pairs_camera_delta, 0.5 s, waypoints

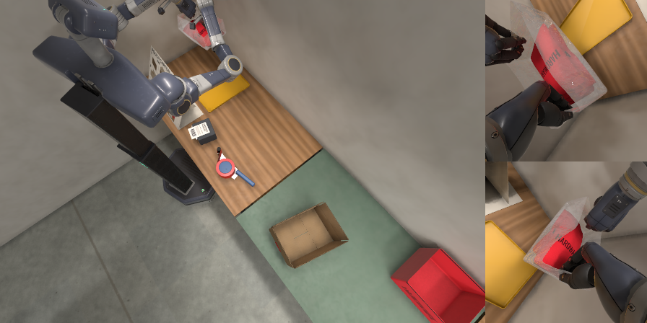R -160 -701 1212, 42 23 88, -64 -61 46, 0, tips 14 40 125, 22 49 125, 4 48 126, -12 47 121, -28 49 109. L -310 -835 1267, -16 -42 89, -79 -49 -37, 0, tips 15 -41 125, 20 -52 126, 5 -48 126, -13 -48 122, -28 -49 109. Base. Camera 1266, -4 -33 -94

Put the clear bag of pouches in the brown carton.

R: position x=-1 y=-2 z=+1 thumb thumb_x=+2 thumb_y=+18 thumb_z=-6 index index_x=-1 index_y=-8 index_z=-3 middle middle_x=+1 middle_y=-5 middle_z=-3 ring ring_x=+0 ring_y=+1 ring_z=+0 little little_x=+0 little_y=+1 little_z=+0 | L: position x=-1 y=-2 z=+1 thumb thumb_x=+1 thumb_y=-17 thumb_z=-6 index index_x=-1 index_y=+10 index_z=-4 middle middle_x=+0 middle_y=+5 middle_z=-2 ring ring_x=+0 ring_y=+0 ring_z=+0 little little_x=+0 little_y=-1 little_z=+0 | base forward=-20 left=-27 turn_left=-1.4
